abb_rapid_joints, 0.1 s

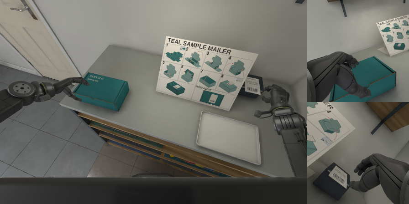R joints -18 38 20 100 2 -16 41, 492 -524 139, 64 -22 -74, 70 -24 67, 24, tips 13 21 105, 18 57 105, 4 58 105, -10 58 102, -24 60 92. L joints 17 74 -36 96 128 -30 -33, 495 321 155, 7 -54 -84, -93 27 -26, 68, tips 12 1 104, 18 -80 105, 3 -80 105, -10 -80 103, -23 -81 89. Torso joints 850. Base. Head 0 57. Camera 121 -1 647, 54 0 -84, 0 -100 0
T_ROB_R: MoveAbsJ [-18.5,38.3,19.7,99.6,1.6,-15.6,40.6], vmax, fine, tool0;
T_ROB_R: g_MoveTo 24.0;
T_ROB_R: Set_thumb [12.7,20.9,104.8];
T_ROB_R: Set_index [17.5,57.1,105.3];
T_ROB_R: Set_middle [3.6,57.8,105.2];
T_ROB_R: Set_ring [-10.4,58.0,102.2];
T_ROB_R: Set_little [-23.6,59.7,92.1];
T_ROB_L: MoveAbsJ [16.8,74.4,-36.2,96.0,128.3,-29.6,-33.4], vmax, fine, tool0;
T_ROB_L: g_MoveTo 68.4;
T_ROB_L: Set_thumb [12.3,1.3,104.3];
T_ROB_L: Set_index [17.7,-79.8,105.5];
T_ROB_L: Set_middle [3.4,-79.6,105.2];
T_ROB_L: Set_ring [-10.5,-80.4,102.5];
T_ROB_L: Set_little [-23.4,-81.0,88.9];
Set_torso [850.5];
Set_base [0.0,0.0,0.0];
Set_head [-0.1,57.3];

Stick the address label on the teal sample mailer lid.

T_ROB_R: MoveAbsJ [-9.9,22.1,23.0,85.3,-9.7,8.2,33.5], vmax, fine, tool0;
T_ROB_R: g_MoveTo 24.4;
T_ROB_R: Set_thumb [12.9,20.7,105.0];
T_ROB_R: Set_index [17.2,57.8,105.5];
T_ROB_R: Set_middle [3.6,57.1,104.7];
T_ROB_R: Set_ring [-10.4,57.9,102.2];
T_ROB_R: Set_little [-23.5,59.5,92.1];
T_ROB_L: MoveAbsJ [16.9,74.3,-36.2,95.9,128.3,-29.7,-33.4], vmax, fine, tool0;
T_ROB_L: g_MoveTo 68.9;
T_ROB_L: Set_thumb [12.4,1.2,104.4];
T_ROB_L: Set_index [17.6,-79.6,105.4];
T_ROB_L: Set_middle [3.4,-79.9,105.3];
T_ROB_L: Set_ring [-10.3,-79.9,102.4];
T_ROB_L: Set_little [-23.4,-81.4,88.6];
Set_base [0.0,0.1,0.0];
